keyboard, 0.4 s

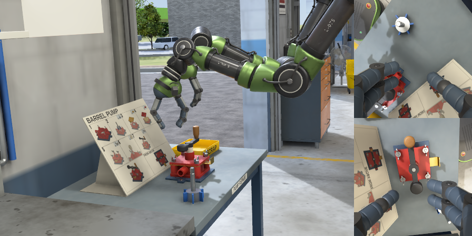R 20 269 1682, 0 100 -1, 89 -1 -45, 38, tips 0 -28 145, 12 27 147, -12 27 147. L -37 302 1475, 3 100 1, -97 3 -23, 37, tips 0 28 146, 12 -27 147, -12 -27 147. Camera 546, -1 19 98, 100 6 0

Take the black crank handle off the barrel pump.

L> a2 r8 w5 e5 j1
